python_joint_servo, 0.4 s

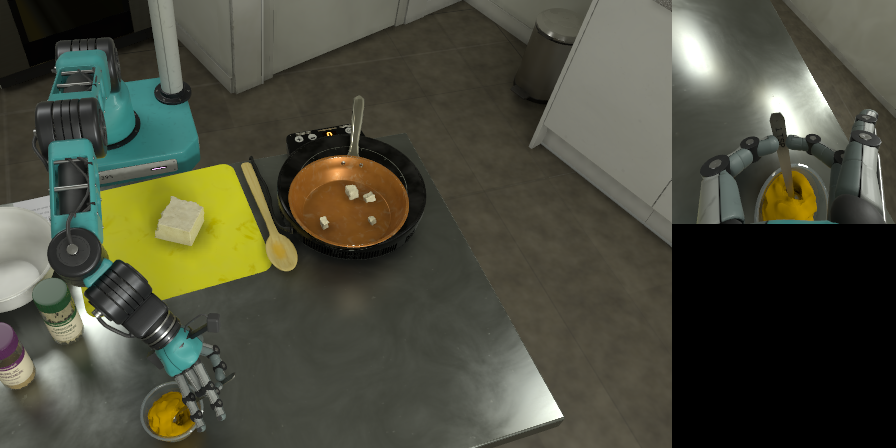R joints 5 61 51 -40 26 41, 773 114 1003, 51 53 -67, 86 -37 36, 6, tips 0 -13 108, 19 77 116, 0 8 109, -19 80 114. Camera 1239 61 2001, -57 26 -78, 32 94 9
arm.servo_j([0.089, 1.071, 0.890, -0.701, 0.460, 0.722])
arm.gripper.move(0.006)
arm.move_thumb(0.000, -0.013, 0.108)
arm.move_index(0.019, 0.077, 0.116)
arm.move_middle(0.000, 0.008, 0.109)
arm.move_ring(-0.019, 0.080, 0.114)

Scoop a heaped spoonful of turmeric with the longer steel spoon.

arm.servo_j([0.036, 1.078, 0.800, -0.639, 0.710, 0.572])
arm.gripper.move(0.000)
arm.move_thumb(0.000, -0.010, 0.107)
arm.move_index(0.019, 0.080, 0.113)
arm.move_middle(0.000, 0.005, 0.108)
arm.move_ring(-0.019, 0.080, 0.113)
